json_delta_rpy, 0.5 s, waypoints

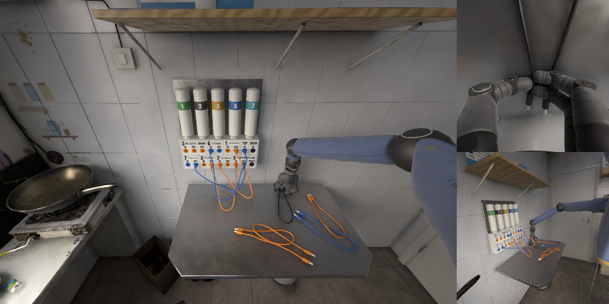R 955 -236 3, 9 0 -100, 5 100 0, 0, tips 0 -12 159, 15 10 160, -15 9 160. Base. Head 7 31. Camera 147 7 771, 85 11 -52, 13 -99 0

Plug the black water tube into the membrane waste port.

{"arm": {"position": {"x": -0.4, "y": -0.6, "z": 37.2}, "rotation": {"roll": -0.2, "pitch": -0.3, "yaw": -0.2}, "thumb": {"thumb_x": 0.0, "thumb_y": 4.5, "thumb_z": -1.6}, "index": {"index_x": 0.0, "index_y": -2.0, "index_z": -1.1}, "middle": {"middle_x": 0.0, "middle_y": -3.7, "middle_z": -1.3}}, "head": {"pan": -0.1, "tilt": 0.1}}
